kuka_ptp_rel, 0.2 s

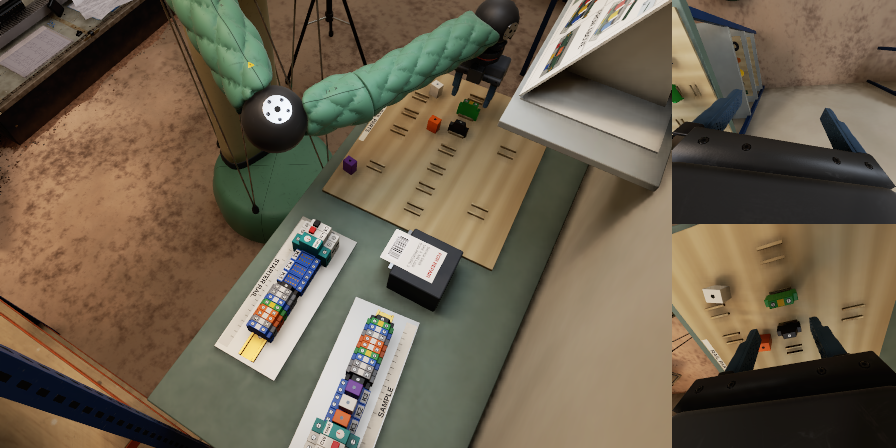R joints 64 11 -83 96 -116 93 -26, 663 182 104, 0 0 -100, 95 31 0, 69. L joints 6 106 -25 129 91 -66 34, 498 549 253, 0 0 -100, 0 100 0, 110. Torso joints 866. Base. Camera 1075 -625 953, -37 34 -86, 67 74 0

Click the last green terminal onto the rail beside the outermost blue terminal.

R: PTP_REL {A1 -0.27, A2 -1.68, A3 -0.53, A4 -1.65, A5 -0.48, A6 -0.53, A7 0.23}
R: GRIP(70.0)
L: PTP_REL {A1 -0.05, A2 -0.05, A3 0.14, A4 0.08, A5 -0.07, A6 -0.12, A7 0.14}
